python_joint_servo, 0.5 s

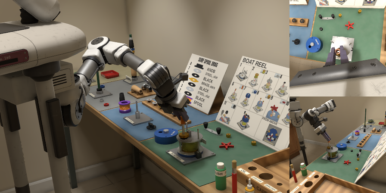R joints -37 109 80 138 103 94 -109, 618 -169 153, 55 6 -83, 11 -99 0, 15. Torso joints 595. Camera -443 -1269 744, 60 74 -31, 76 -65 -8
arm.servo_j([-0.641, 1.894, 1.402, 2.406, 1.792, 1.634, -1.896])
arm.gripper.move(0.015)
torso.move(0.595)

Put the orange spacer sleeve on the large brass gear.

arm.servo_j([-0.619, 1.858, 1.514, 2.430, 1.893, 1.605, -1.946])
arm.gripper.move(0.000)
